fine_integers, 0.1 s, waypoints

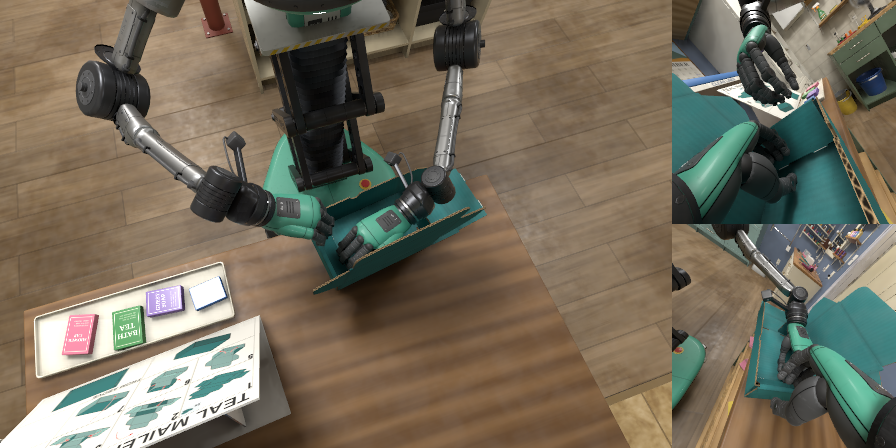R 427 -164 914, -1 6 -100, 24 97 5, 28, tips 15 26 124, 21 69 126, 4 70 125, -12 70 122, -28 72 109. L 481 -87 827, 15 -50 -85, -25 82 -52, 27, tips 15 -26 124, 21 -68 124, 4 -68 126, -13 -69 122, -27 -71 109. Base. Camera 700 -198 1598, -35 12 -93, 31 95 1
42726,-16351,91415,-3775,-30968,-857,2806,1511,2622,12435,2108,6880,12580,401,6977,12548,-1200,7028,12174,-2772,7177,10911,48137,-8662,82710,-4405,29193,-8195,2655,1532,-2623,12350,2075,-6765,12422,417,-6791,12562,-1294,-6914,12152,-2714,-7089,10925,0,0,0

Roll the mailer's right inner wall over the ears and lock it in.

44218,-16031,90146,1062,-31272,-1632,2982,1482,2452,12466,2104,6920,12594,403,6977,12562,-1203,7071,12177,-2776,7158,10910,48081,-8350,81849,-4445,29205,-8124,5059,1132,-223,12448,2109,-7063,12595,415,-6775,12559,-1292,-6921,12149,-2727,-7027,10927,25,-34,-1
